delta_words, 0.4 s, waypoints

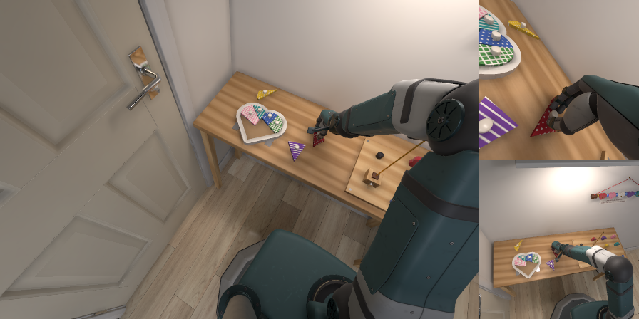R 290 660 456, 0 100 0, 18 0 98, 15, tips 15 31 124, 24 61 126, 7 62 125. Camera 689, 0 89 46, 100 0 0

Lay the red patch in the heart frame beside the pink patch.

R down 1 tipaway 0 close 11t500503500i500492500m500493500
